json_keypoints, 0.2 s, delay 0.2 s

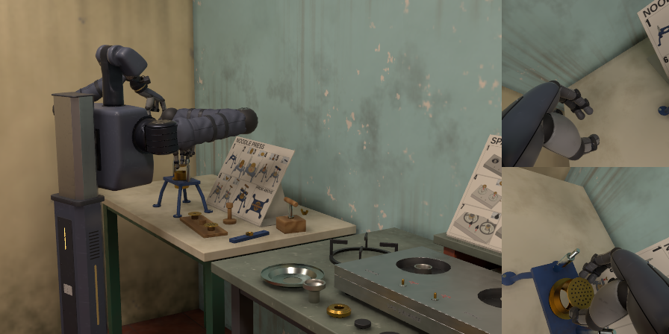R 413 64 941, 0 0 -100, 92 39 0, 45, tips 15 16 125, 24 76 125, 6 76 125, -10 41 61, -21 40 55. L 480 281 1093, 0 0 -100, -98 18 0, 31, tips 15 -24 124, 24 -70 126, 6 -70 125, -10 -40 66, -21 -39 59. Base. Camera -1532 -2046 1482, 73 66 -19, 67 -75 -1
{"right": {"points": [412.7, 64.7, 1061.5, 382.7, 51.7, 941.5, 442.9, 76.8, 941.5], "thumb": [14.8, 15.9, 124.6], "index": [23.8, 75.9, 125.4], "middle": [5.9, 76.1, 124.9], "ring": [-9.6, 40.8, 60.7], "little": [-21.5, 40.2, 55.1]}, "left": {"points": [480.5, 280.5, 1213.2, 455.1, 285.0, 1093.3, 505.0, 276.1, 1093.1], "thumb": [15.2, -24.0, 124.4], "index": [23.8, -69.5, 125.7], "middle": [5.9, -69.9, 125.4], "ring": [-9.8, -40.1, 65.6], "little": [-21.4, -39.3, 59.4]}, "base": [0.0, 0.0, 0.000]}

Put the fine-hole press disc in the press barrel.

{"right": {"points": [412.5, 64.1, 1056.7, 389.6, 54.0, 936.6, 435.9, 73.4, 936.7], "thumb": [14.9, 21.7, 123.7], "index": [23.1, 73.8, 124.9], "middle": [5.9, 73.7, 124.5], "ring": [-9.7, 41.0, 60.7], "little": [-21.3, 40.2, 55.1]}, "left": {"points": [480.3, 280.4, 1213.5, 455.3, 284.8, 1093.5, 504.7, 276.0, 1093.4], "thumb": [15.3, -24.0, 124.4], "index": [23.8, -68.7, 125.2], "ring": [-9.9, -40.2, 66.3], "little": [-21.3, -39.1, 59.7]}}
